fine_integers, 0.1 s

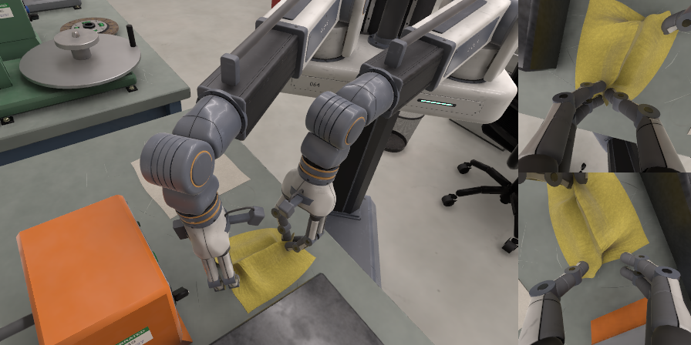R 610 -265 900, -9 20 -98, 94 33 -2, 45, tips 0 -32 146, 12 30 147, -12 30 147. L 535 -162 897, 18 -12 -98, -50 -87 1, 0, tips 0 8 145, 12 -6 147, -12 -7 147. Camera 900 -182 1414, -70 -9 -70, -19 98 6
60952,-26543,89971,-17064,-24032,-1627,4491,0,-3173,14569,1151,3020,14653,-1152,3037,14680,53513,-16212,89655,29561,-7927,3161,0,0,846,14518,1151,-577,14662,-1152,-667,14664

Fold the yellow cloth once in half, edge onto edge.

60961,-26550,90239,-17063,-24031,-1625,4497,0,-3185,14565,1152,3032,14647,-1151,3049,14673,53515,-16211,89655,29561,-7927,3162,0,0,479,14349,1151,-300,14478,-1151,-292,14500
